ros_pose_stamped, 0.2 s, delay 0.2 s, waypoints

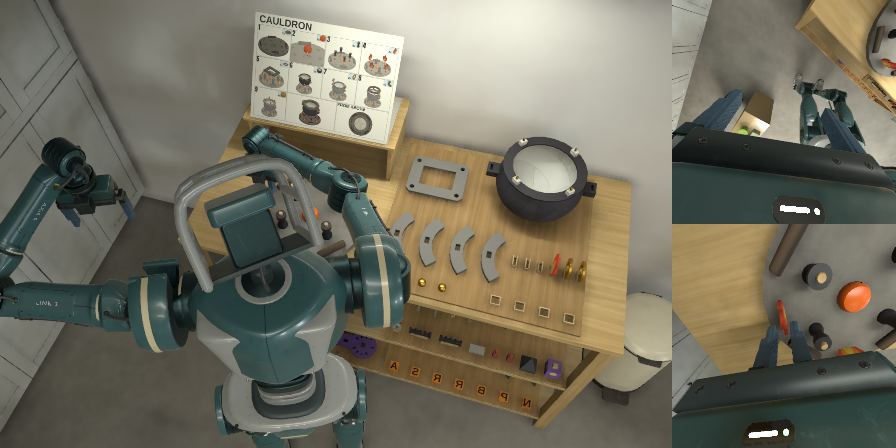R 554 29 111, 0 0 -100, -38 -92 0, 18. L 299 364 403, 0 0 -100, 0 -100 0, 110. Base. Camera -483 -111 1469, 55 -3 -84, -10 -99 -4
right_pose: {position: {x: 0.5541, y: 0.0286, z: 0.1113}, orientation: {x: -0.981, y: 0.195, z: 0.000, w: 0.001}}
right_gripper: {position: 0.0181}
left_pose: {position: {x: 0.2987, y: 0.3636, z: 0.4027}, orientation: {x: 1.000, y: 0.001, z: 0.000, w: 0.000}}
left_gripper: {position: 0.1100}
base: {forward: 0.0000, left: 0.0000, turn_left: 0.000}

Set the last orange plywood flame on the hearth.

right_pose: {position: {x: 0.5350, y: -0.0249, z: 0.1431}, orientation: {x: -0.982, y: 0.190, z: 0.000, w: -0.001}}
base: {forward: 0.0001, left: -0.0004, turn_left: -0.001}
